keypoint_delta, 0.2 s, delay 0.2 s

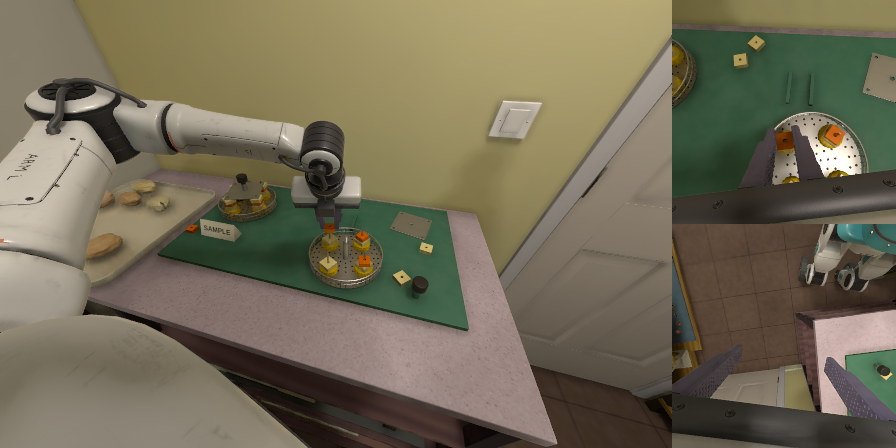R 428 169 39, 0 100 0, -85 0 52, 128. L -16 354 441, 1 89 45, 100 0 -2, 24. Base. Head 32 39. Camera 433, 0 63 78, 100 0 0

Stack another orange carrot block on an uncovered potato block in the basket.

R501501502499500500499500500 L500538502495501497505501497 B500500500
